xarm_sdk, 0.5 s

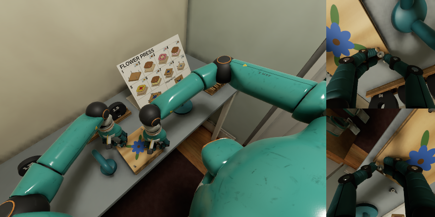R 372 82 866, 0 0 -100, 66 75 0, 12, tips 0 -15 146, 12 14 147, -12 14 146. L 492 220 865, 0 1 -100, 43 90 1, 12, tips 0 15 145, 12 -14 147, -12 -14 147. Base. Camera 99 184 1483, 55 -30 -78, -56 -83 -7
right.set_servo_cartesian([371.8, 82.3, 866.3, 179.9, 0.1, 139.0])
right.set_gripper_position(82)
right.move_thumb(0.0, -15.3, 145.5)
right.move_index(11.5, 14.2, 146.6)
right.move_middle(-11.5, 13.8, 146.4)
left.set_servo_cartesian([491.6, 219.8, 865.0, 179.5, 0.0, 154.6])
left.set_gripper_position(82)
left.move_thumb(0.0, 15.3, 145.3)
left.move_index(11.5, -14.4, 146.8)
left.move_middle(-11.5, -13.7, 146.8)
base.move(0.0, 0.0, 0.0)

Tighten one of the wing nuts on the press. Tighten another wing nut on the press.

right.set_servo_cartesian([378.4, 83.6, 866.1, 180.0, 0.0, 73.0])
right.set_gripper_position(78)
right.move_thumb(0.0, -14.7, 145.4)
right.move_index(11.5, 14.4, 146.5)
right.move_middle(-11.5, 13.4, 145.7)
left.set_servo_cartesian([486.4, 215.9, 864.9, 180.0, -0.2, 88.6])
left.set_gripper_position(78)
left.move_thumb(0.0, 15.0, 145.2)
left.move_index(11.5, -13.3, 146.9)
left.move_middle(-11.5, -14.3, 146.1)
base.move(0.1, 0.0, 0.0)
